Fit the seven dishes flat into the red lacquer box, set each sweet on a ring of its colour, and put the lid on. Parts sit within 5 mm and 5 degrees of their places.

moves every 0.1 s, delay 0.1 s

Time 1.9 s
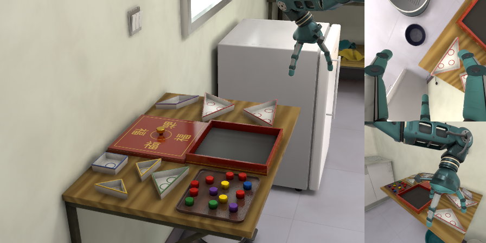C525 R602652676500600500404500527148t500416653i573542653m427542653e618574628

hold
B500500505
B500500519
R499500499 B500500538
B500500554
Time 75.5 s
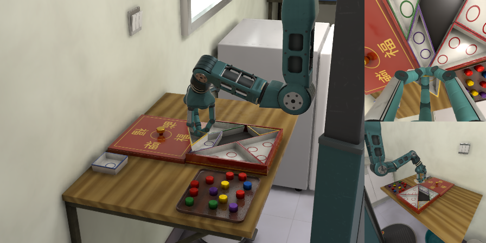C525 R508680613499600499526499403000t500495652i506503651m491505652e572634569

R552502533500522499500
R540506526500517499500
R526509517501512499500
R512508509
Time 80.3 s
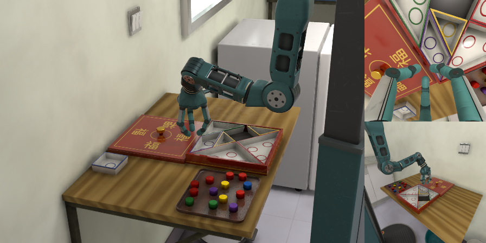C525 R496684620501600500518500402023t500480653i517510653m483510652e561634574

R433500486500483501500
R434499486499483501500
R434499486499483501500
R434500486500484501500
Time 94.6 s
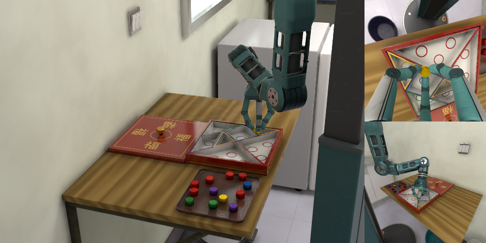C525 R555686630496597477407488465020t500482652i516509652m484509652e565634573

R510510519501515499500
R504515508500506499500t500504499i496497498m505496498
R500514501i496497498m505496498
R499509501i496497498
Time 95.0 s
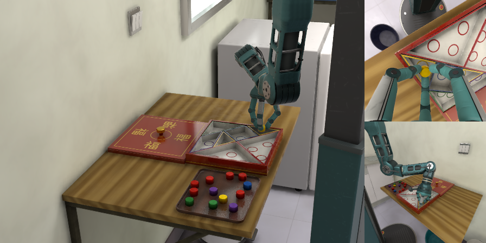C525 R559690637492597479402489483021t500482652i516509652m484509652e562634582

R499504500i496497498m505496497
Ri496497498m505496497
hold
hold
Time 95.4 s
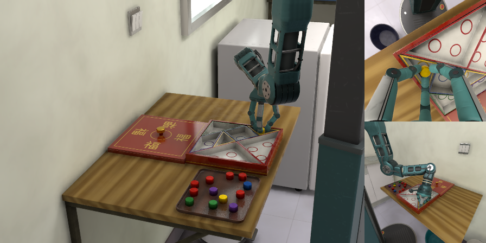C525 R558692637493597479402489483021t500482652i516509652m484509652e562634583

R500502499t500503499i498498499m503497499
R500503499t500501500i499500500m501499500
R500503499t500499500i501500500m499500500
Rt500498500i501501500m499501500
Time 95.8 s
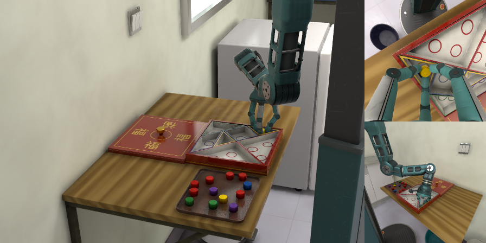C525 R558693637493597479402489483022t500481653i517510652m483510653e562634582

Rt500498500i502501500m498501500
Rt500497500i503502500m498501500
Ri502501500
hold
R500498500
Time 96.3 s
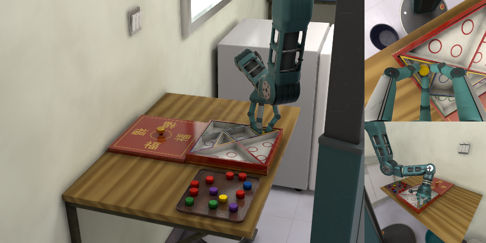C525 R558693637493597479402489483027t500478653i519511652m481511653e562634582

R500491500i501501500
R498484499500499500500
R490483493500493500500
R479487484500484500500
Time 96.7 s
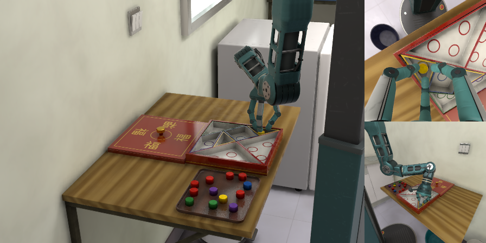C525 R558690637493597479402489482029t500477653i520511652m481511653e562634582

R465493471500471500500m499500500
R455498459500462500500
R452500449499456500500
R454500443499455501500
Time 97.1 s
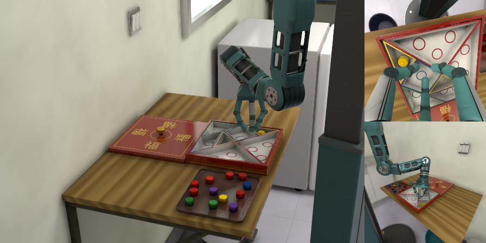C525 R546686626502598478415490449029t500477653i520512652m480511653e564634574

R459500440499455501500
R463501438499456501500
R468501436499456501500
R472501435499457501500
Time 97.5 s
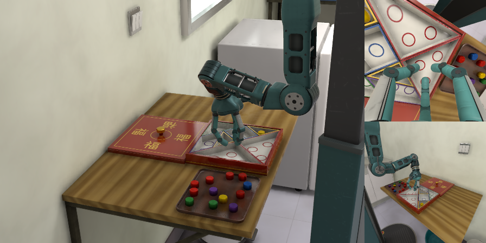C525 R529686602515597483462490408029t500477653i520512652m480512653e573634569

R477501432498456501500
R482500430498455501500
R488500430498455500500
R492501431498455500500
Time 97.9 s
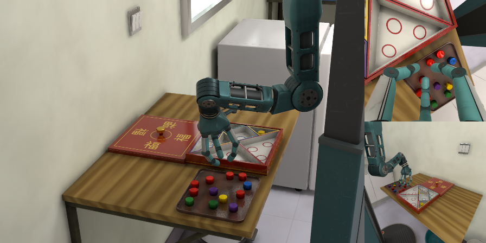C525 R520686575522597495524490403029t500477653i520512652m480512653e575634574

R497505438498459500500
R500509447498464500500
R502515464498475500500
R501518480498486500500
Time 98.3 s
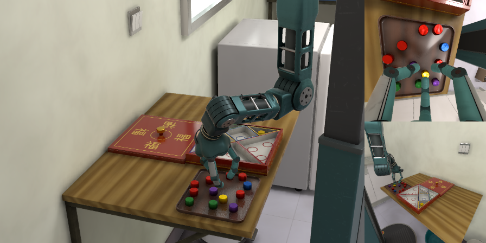C525 R518688550522597508573489433029t500477653i520512652m480512653e569634576

R501514493499495500500
R500506498
hold
hold
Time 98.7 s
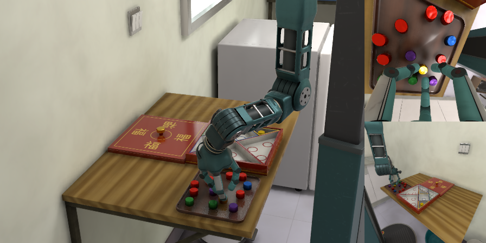C525 R519693545521597510581489443029t500477653i520512652m480512653e568634575

R499509500t500499500i501501501m499501500
R498516499t500497500i502501501m498501500
R499513500
Ri501501500
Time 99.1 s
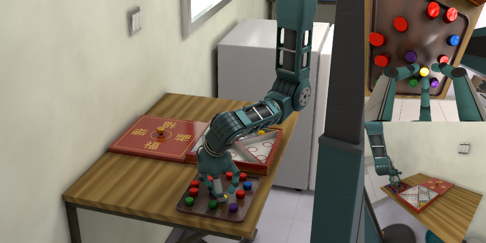C525 R519696545521597510581489443031t500476653i521512653m479512653e568634575

hold
hold
Rt500506500i495497500m505497500
hold
Rt500506500m505497500
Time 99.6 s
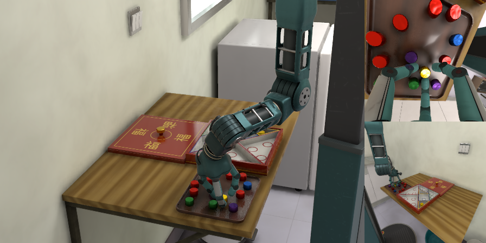C525 R518697545521597510581489443033t500475653i521512653m479512653e568634575

Rt500502499i497499499m503498499
Rt500506498i494496497m507496497
Rt500507496i491495495m509495495
R500495500t500507497i492495496
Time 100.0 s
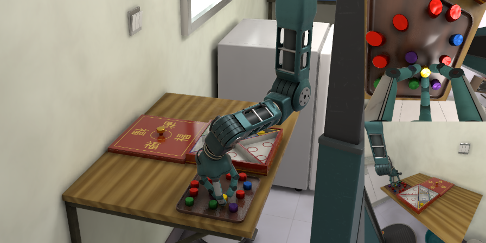C525 R518697545521597510581489443023t500480652i517510652m483510653e568634575

R500485500
R500476502500501500500
R501471507500503500500
R502476521500506500500
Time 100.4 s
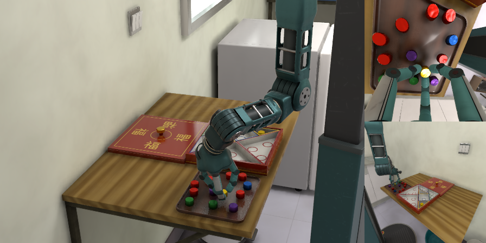C525 R518692545521597510581489442020t500482652i516509652m484509652e568634575

R504487540500511500500
R506497557500516500500
R508500567500519500500
R509500570500520500500
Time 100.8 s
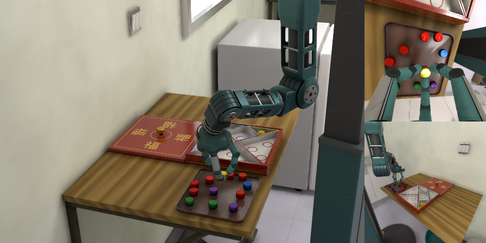C525 R520686560522597506571488431020t500482652i516509652m484509652e576634579

R508500571501520500500
R507501571502520500500
R507501571502520500500
R507500571501520500500
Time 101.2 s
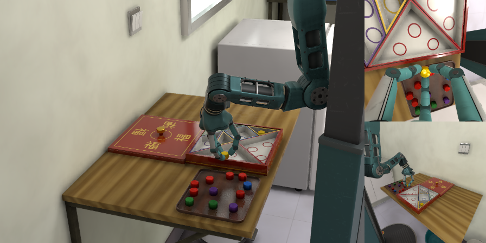C525 R523686588523597499549487414020t500482652i516509652m484509652e584632572

R508500571501520500500
R507502562502517500500
R505505547502512500500
R502509528502507500500
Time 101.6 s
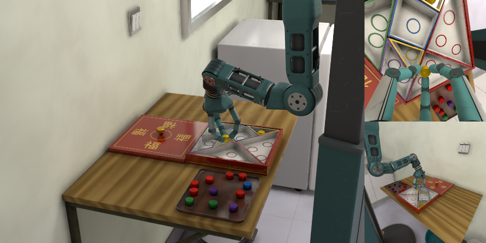C525 R526686616522597493523487404020t500482652i516509652m484509652e573634567

R501514513501503500500
R500515503501501500500
R499511500
R499505500
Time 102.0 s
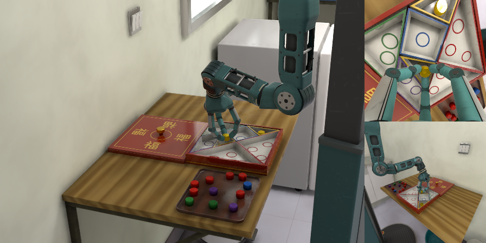C525 R527691623521597492517488402020t500482652i516509652m484509652e569634569

R500502500
hold
hold
hold
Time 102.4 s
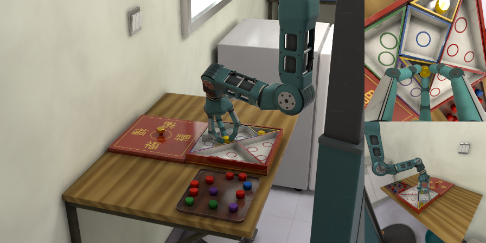C525 R527692623521597492517489402020t500482652i516509652m484509652e569634569

R501501500t500503499i496498498m504498498
R501502499t500500501i499500500m501500500
R501502499t500499500i501501500m499500500
Rt500498500i502501500m499501500
Rt500498499i502501500m498501500
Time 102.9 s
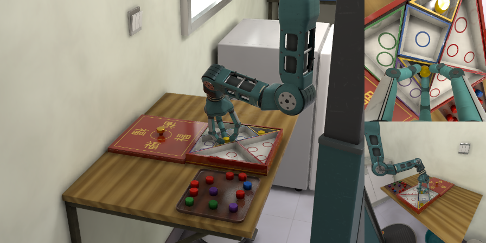C525 R527693623521597492517489402022t500480653i517510652m483510652e570634569

hold
hold
Ri502501501
R501499500i502501500
R500492500i502501500
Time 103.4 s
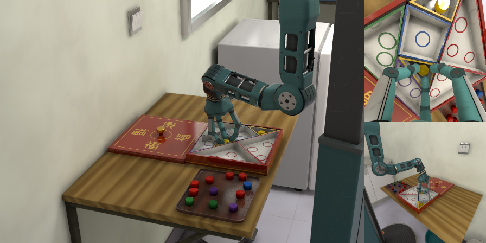C525 R527693623521597492517489402026t500478652i518510652m481511652e570634569

R500485498i502501500
R498482490500498499500
R496485478499496498500t500499501m499500500
R492491462499493497500
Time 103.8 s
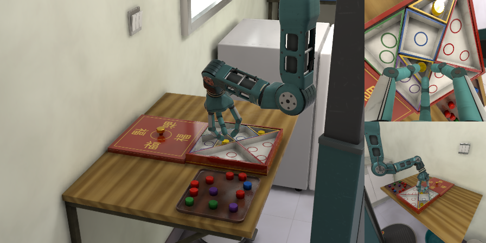C525 R527688621522597493518489402027t500478652i520511652m481511652e570634568

R490497448499490497500
R488500439499489496500i500500501
R488501436498489496500
R487501435498488496500
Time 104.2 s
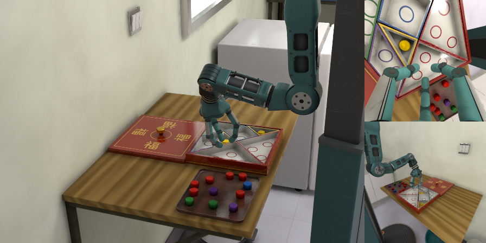C525 R523685602527596496530487405029t500477653i520511652m481511652e576634569

R487501435498488496500
R486500435498488495500
R487501437499489495500
R489506443499490496500
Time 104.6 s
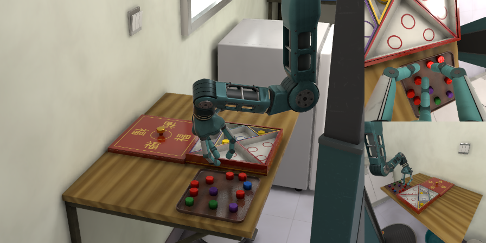C525 R519686576533594500545484412029t500477653i520511653m481511652e572634574

R491512453499492497500
R494516470498495498500
R497517485
R499512495
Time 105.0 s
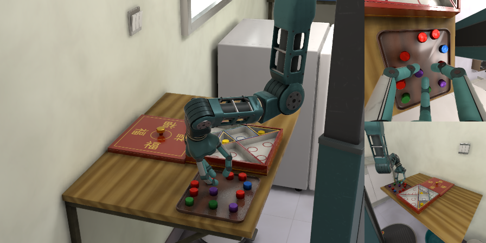C525 R515690557537593504554482418029t500477653i520511653m481511652e562634570

hold
R499500500500500500500
hold
R500500500t500498500i502501500m498501500
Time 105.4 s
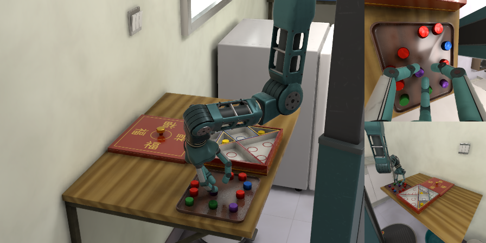C525 R515693555537593503554481418029t500477653i520511653m481511652e561634570

R499502500t500495500i504503500m495503500
R498504500
R498508500m497502500
R500511500
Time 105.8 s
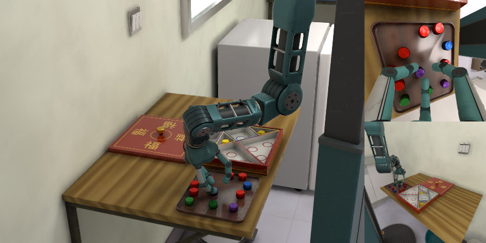C525 R514693555537593504554481418036t500473653i523513653m477513652e561634570

R500508500
hold
hold
hold
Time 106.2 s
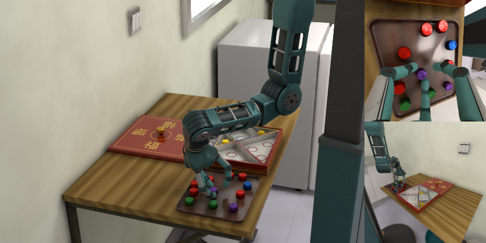C525 R514696555537593504554481418039t500472653i524514653m476514652e560634570

Rt500506500i495497500m504497500
hold
hold
Rt500503499i496498499m503498499
R500495500t500506498i493496497m507496497
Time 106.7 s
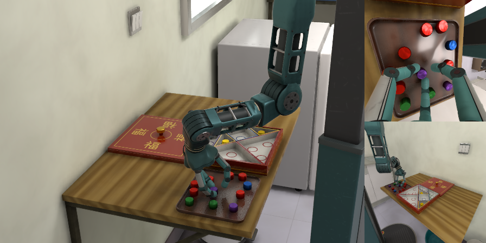C525 R514696555537593504554481418029t500478653i519511653m479512653e560634570

R500486500
R500477503500501501500t500504498i496498498m505497498
R500473508499503501500t500503499m504498499
R499477521499509501500i501501501
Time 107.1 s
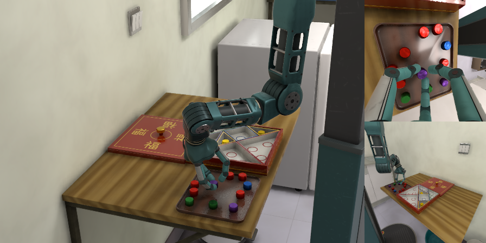C525 R514690556537593503554482418023t500479652i514508650m481511652e561634570

R497487538500516500500
R497496554501523499500
R496500564501527499500t500502499i501501500m503498499
R496501568501529499500i502501500m502499499
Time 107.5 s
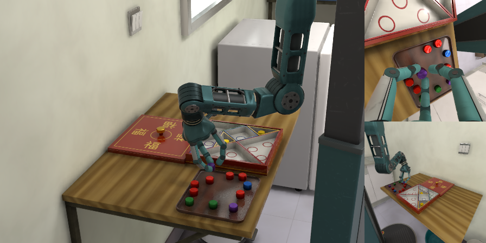C525 R513685572536593493531481407024t500479652i515508651m480511652e562634572

R496501570501529499500t500501499
R496500568501528499500t500501500i502501501
R496500565501527500500t500502499i500500501m503498499
R496503553501522500500t500505499i497498499m506497498
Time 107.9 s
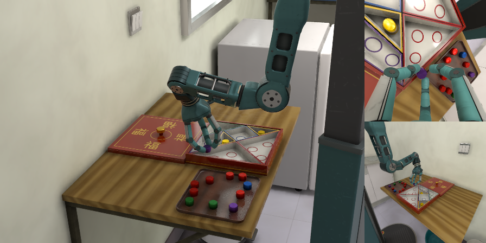C525 R511685600532592479491480402026t500478653i517510651m480511652e556634575

R497508537501515500500t500505498
R498514520501508500500
R500518507t500503499i501500500m504498499
R500516501t500502500i502501501m503498499
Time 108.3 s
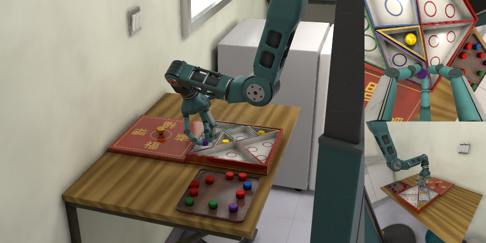C525 R510689613527592473472480406022t500480652i514508650m481511652e548632581

R500511499501500500500t500501500m502499499
R499505500i502501501
Ri502501501
Rm501500500
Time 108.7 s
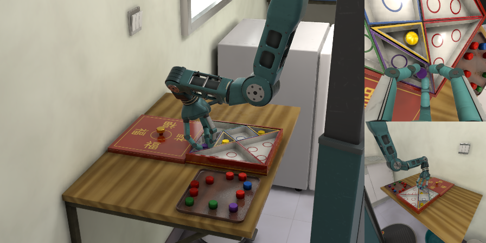C525 R510693613527593473472481406024t500479653i516509651m481511652e548632581

hold
hold
R499502500t500501500
R499504501t500499500m500500499
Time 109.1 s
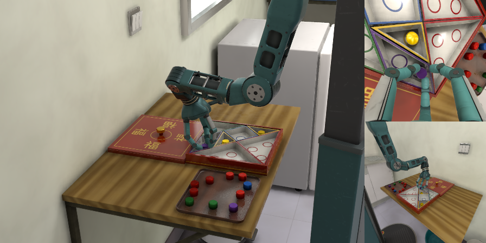C525 R510693613527593474472481406026t500479653i517510652m480511653e548632581

Rm499501500
R500503501t500499499i502501500m497502500
Rt500499500i503502500m496502501
Rt500498500m495503501
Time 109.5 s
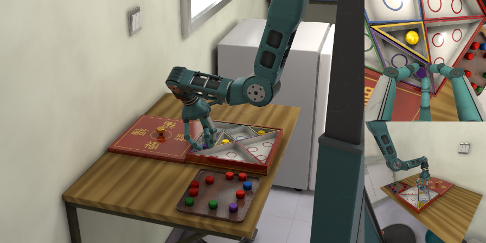C525 R510693613526593474473481406027t500476653i517510652m482511651e548632581

Rt500498500m494503501
Rt500498499m493504501
Ri501501500m493504502
Rm492505502
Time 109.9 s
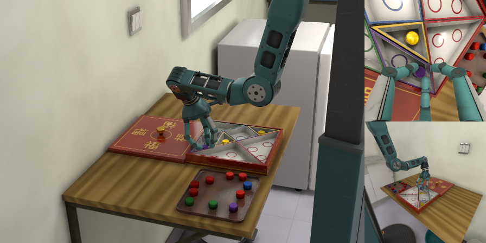C525 R510693613526593474473481406031t500474653i520511652m481511651e548632581

R499501501m491505502
R499494500t500501501
R498486499500500499500m490506503
R497481491500497499500t500500501m496502501
R496482479500493499500t500500499i501501500m503498500
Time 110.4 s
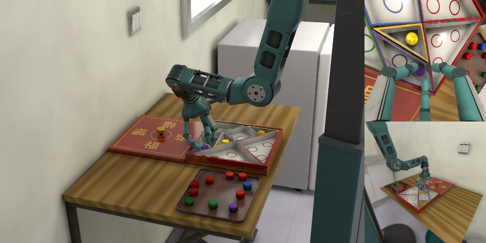C525 R510691613526593474473481406037t500474653i520512652m473515653e548632581

R493489460500488500500t500500499m506497499
R490496446500483500500
R489500437500480501500
R488500434500479502500
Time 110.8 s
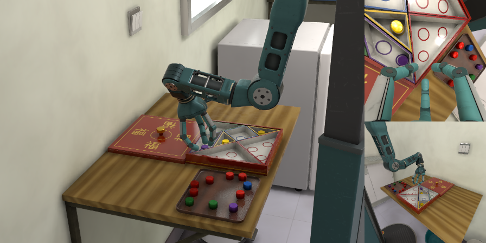C525 R507686599530593479488482402035t500474652i521512652m476514653e551633576

R488501432499479503500
R487500432499479503500
R487500432499479502500
R487501433498479501500
